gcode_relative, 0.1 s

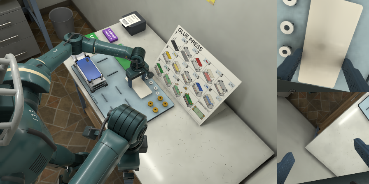R 404 -102 437, 0 0 -100, 0 100 0, 110. L 481 433 34, 0 0 -100, -87 -49 0, 74. Base. Camera 393 -297 1054, 7 54 -84, 100 -8 4

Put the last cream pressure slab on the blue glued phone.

T2 G91 G1 X0.0 Y0.0 Z0.0 A-0.1 B0.0 C0.0 S66.7
